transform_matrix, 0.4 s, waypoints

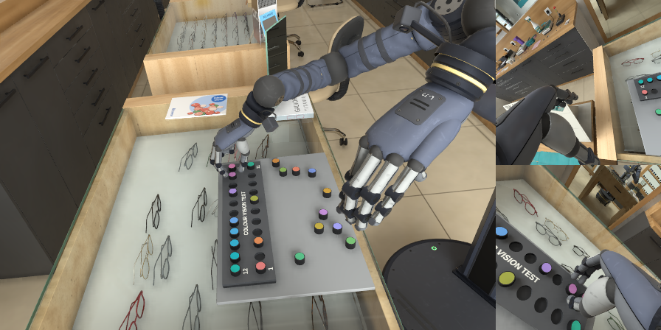R 620 -353 851, 1 -1 -100, 95 -31 2, 27, tips 15 26 125, 24 68 126, 6 68 126, -10 41 62, -22 40 57. L 601 112 1116, 0 0 -100, -100 0 0, 96, tips 15 12 123, 21 -106 124, 4 -106 125, -13 -107 122, -28 -104 102. Base. Camera 886 356 1435, -32 -73 -61, -88 46 -9
right matrix: 0.310 0.951 0.014 0.620 0.951 -0.310 -0.009 -0.353 -0.004 0.016 -1.000 0.851; gripper: 0.027; thumb: 0.015 0.026 0.125; index: 0.024 0.068 0.126; middle: 0.006 0.068 0.126; ring: -0.010 0.041 0.062; little: -0.022 0.040 0.057
left matrix: 0.001 -1.000 -0.002 0.601 -1.000 -0.001 0.000 0.112 0.000 0.002 -1.000 1.116; gripper: 0.096; thumb: 0.015 0.012 0.123; index: 0.021 -0.106 0.124; middle: 0.004 -0.106 0.125; ring: -0.013 -0.107 0.122; little: -0.028 -0.104 0.102
base: 0.000 0.000 0.000

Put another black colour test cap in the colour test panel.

right matrix: -0.042 0.999 0.020 0.519 0.999 0.042 -0.002 -0.316 -0.003 0.020 -1.000 0.857; gripper: 0.029; thumb: 0.015 0.025 0.125; index: 0.023 0.068 0.126; ring: -0.010 0.040 0.066; little: -0.021 0.039 0.060
left matrix: 0.001 -1.000 -0.001 0.600 -1.000 -0.001 0.000 0.112 0.000 0.001 -1.000 1.116
